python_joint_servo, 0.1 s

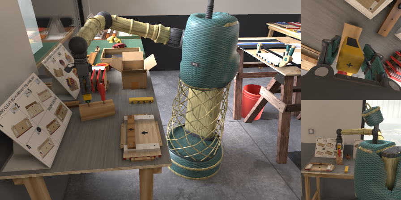R joints 114 48 65 86 106 85 -110, 835 -355 181, 0 0 -100, -60 -80 0, 62. Torso joints 612. Base. Camera 1473 478 695, -72 -47 -51, -55 83 0
arm.servo_j([1.987, 0.844, 1.138, 1.496, 1.852, 1.482, -1.919])
arm.gripper.move(0.062)
torso.move(0.612)
base.move(0.000, 0.000, 0.000)

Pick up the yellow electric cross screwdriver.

arm.servo_j([1.987, 0.843, 1.138, 1.495, 1.853, 1.482, -1.920])
arm.gripper.move(0.022)
